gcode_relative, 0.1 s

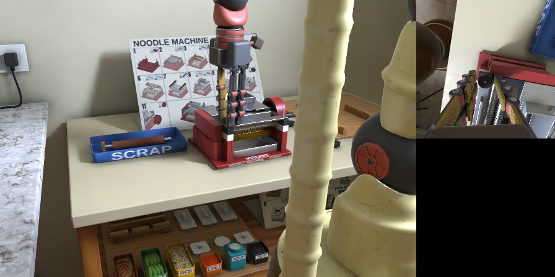R 452 100 132, -1 0 -100, 95 31 -1, 34. Camera -359 430 432, 87 -30 -38, -32 -95 0

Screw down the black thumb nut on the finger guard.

G91 G1 X-0.7 Y0.3 Z-0.2 A0.2 B0.2 C12.8 S33.9
